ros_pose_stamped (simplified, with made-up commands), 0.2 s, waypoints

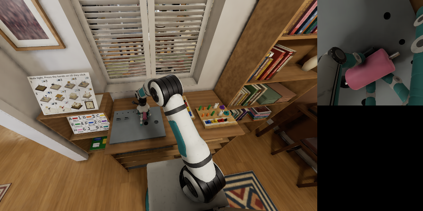R 607 221 45, 0 0 -100, 1 -100 0, 38, tips 0 -27 146, 103 -33 138, 15 23 146, -15 23 146, -103 -34 137. Base. Head -8 48. Camera 21 177 814, 66 -10 -74, -14 -99 0
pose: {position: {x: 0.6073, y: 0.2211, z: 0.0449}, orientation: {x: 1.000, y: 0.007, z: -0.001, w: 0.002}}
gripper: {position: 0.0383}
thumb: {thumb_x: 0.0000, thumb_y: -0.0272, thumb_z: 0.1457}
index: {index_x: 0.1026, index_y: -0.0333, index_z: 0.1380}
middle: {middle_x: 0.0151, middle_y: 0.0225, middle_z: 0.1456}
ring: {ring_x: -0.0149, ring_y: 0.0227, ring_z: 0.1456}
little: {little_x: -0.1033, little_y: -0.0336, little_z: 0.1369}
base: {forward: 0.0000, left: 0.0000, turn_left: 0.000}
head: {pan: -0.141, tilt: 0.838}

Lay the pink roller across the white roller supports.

pose: {position: {x: 0.6073, y: 0.2211, z: 0.0451}, orientation: {x: 1.000, y: 0.007, z: 0.000, w: 0.002}}
gripper: {position: 0.0236}
thumb: {thumb_x: 0.0000, thumb_y: -0.0063, thumb_z: 0.1349}
index: {index_x: 0.0984, index_y: -0.0315, index_z: 0.1413}
middle: {middle_x: 0.0073, middle_y: 0.0075, middle_z: 0.1376}
ring: {ring_x: -0.0071, ring_y: 0.0087, ring_z: 0.1381}
little: {little_x: -0.0973, little_y: -0.0316, little_z: 0.1409}
base: {forward: 0.0001, left: 0.0002, turn_left: 0.000}
